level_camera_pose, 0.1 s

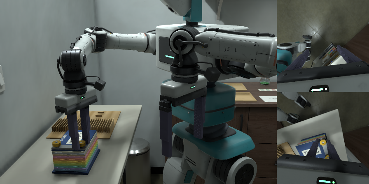R -190 403 806, 0 100 1, -54 1 -84, 35. L 105 341 670, 0 100 0, -71 0 -70, 122. Base. Camera 505, -1 29 96, 100 3 0
R452601452500600501446501416035 L526585418500600500429500430122 B500500500

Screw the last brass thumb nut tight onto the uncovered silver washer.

R452601452499600501493501400035
